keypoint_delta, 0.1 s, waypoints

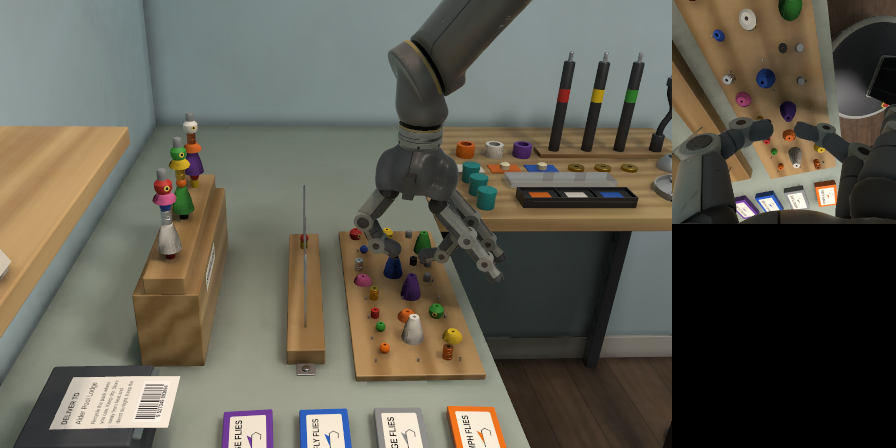R 119 473 825, 0 100 0, 96 0 -29, 25, tips 0 -25 158, 30 124 157, 0 23 160, -30 124 157. Camera 538, 1 45 89, 100 -2 0

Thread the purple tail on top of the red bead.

R504507497505500498497500500t500500500i500499501m500500500r500500500
